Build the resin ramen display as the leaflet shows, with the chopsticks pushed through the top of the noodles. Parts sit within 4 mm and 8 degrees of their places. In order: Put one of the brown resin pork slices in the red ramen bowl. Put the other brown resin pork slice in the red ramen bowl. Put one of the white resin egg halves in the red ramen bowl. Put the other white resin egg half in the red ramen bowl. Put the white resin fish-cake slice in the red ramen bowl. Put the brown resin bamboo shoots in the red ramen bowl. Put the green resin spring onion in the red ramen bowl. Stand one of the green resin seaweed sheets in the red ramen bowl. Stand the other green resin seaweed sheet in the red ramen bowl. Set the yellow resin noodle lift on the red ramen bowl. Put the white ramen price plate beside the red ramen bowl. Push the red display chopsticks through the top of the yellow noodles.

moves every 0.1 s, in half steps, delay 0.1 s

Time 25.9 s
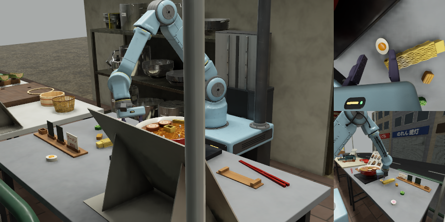C517 R458632588513593465406500466051e492522638

R506538486
R504528490
R502514496500500502500
hold
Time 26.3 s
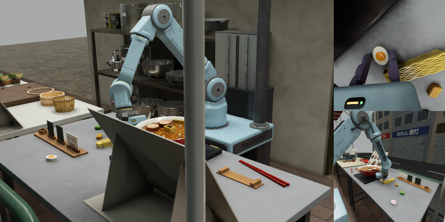C517 R459638586513593465406500466040e488525635

hold
hold
R502500500500500500482
R504500502
hold
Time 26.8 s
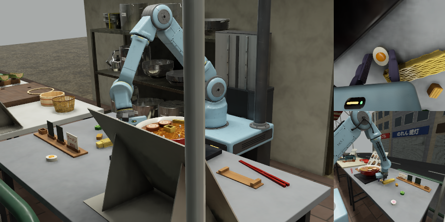C517 R460638586512593465406500466032e489525635

R502500502
R502500500
hold
R500498500
R500494500
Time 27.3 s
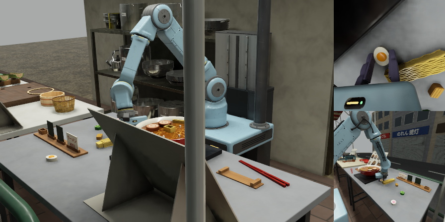C517 R460638587512593465406500466031e489525636

R500476500
R500454500
R500424500
R502402496
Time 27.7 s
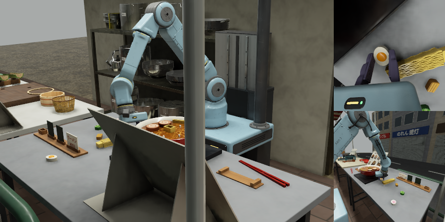C517 R460631587512593465406500466031e496520637

R514388486
R531394469500496500500
R556428442500494500500
R575464419500492500500
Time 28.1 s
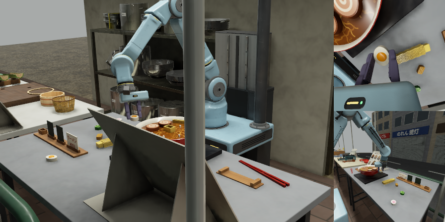C517 R465608582513593465407499464031e510512640

R587490409500492500500
R589498409500492500500e519502467
R589504409500492500500
R587508409500492500500
